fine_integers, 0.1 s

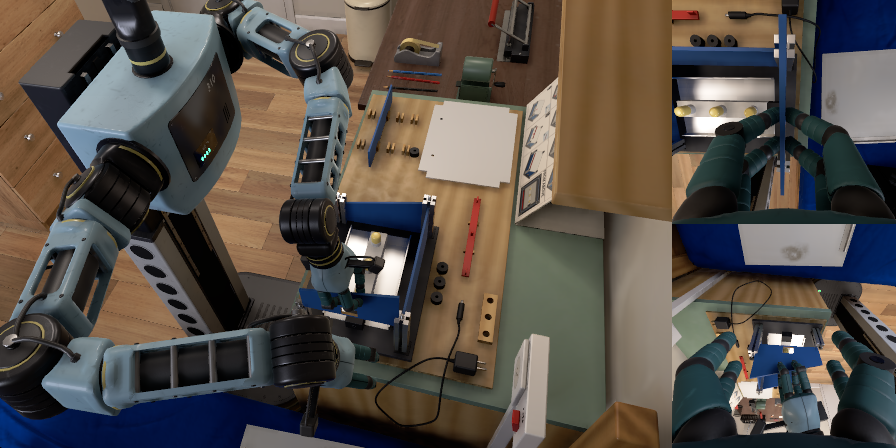R 441 -347 1067, -3 32 -95, -100 -9 0, 100, tips 18 -58 131, 19 58 131, -19 58 131, -19 -58 131. L 419 -189 982, 20 3 -98, 0 -100 -3, 0, tips 19 6 130, 19 -8 131, -19 -8 130, -19 6 130. Base. Camera 588 -615 1793, -23 56 -79, 96 27 -9
44140,-34743,106669,-21415,19561,3554,9953,1845,-5783,13098,1857,5790,13086,-1857,5768,13105,-1857,-5769,13119,41899,-18945,98228,-30997,48,-3188,0,1853,591,13022,1857,-828,13089,-1857,-824,13026,-1857,590,13028,0,0,0

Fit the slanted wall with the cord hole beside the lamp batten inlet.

44146,-34763,106657,-21416,19563,3552,9932,1887,-5805,13063,1857,5792,13070,-1857,5791,13101,-1857,-5793,13113,41855,-18967,97557,-31002,56,-3198,0,1853,-1811,11619,1857,3067,10040,-1857,2871,9931,-1857,-3001,10134,4,8,1
